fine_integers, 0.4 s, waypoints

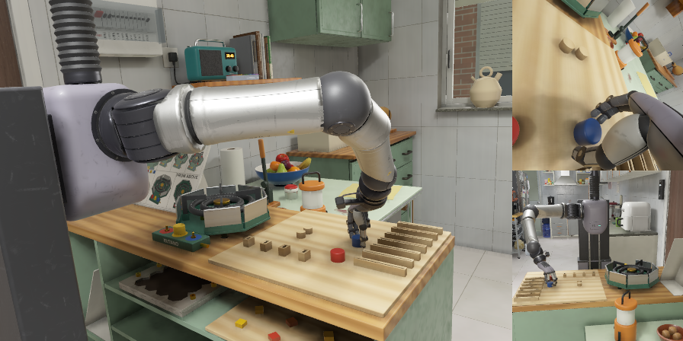R 525 -272 28, 0 0 -100, 70 72 0, 44, tips 13 11 104, 20 67 105, 5 67 105, -8 34 55. Base. Camera -286 -678 390, 74 65 -20, 65 -76 -8
52462,-27190,2776,11790,29080,46,4425,1280,1052,10429,1974,6745,10526,521,6729,10486,-838,3393,5535,0,0,0

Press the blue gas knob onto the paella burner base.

52433,-27211,2611,11808,29053,79,2762,1280,2102,10429,1974,5745,10526,521,5729,10486,-838,3403,5516,5,-1,1
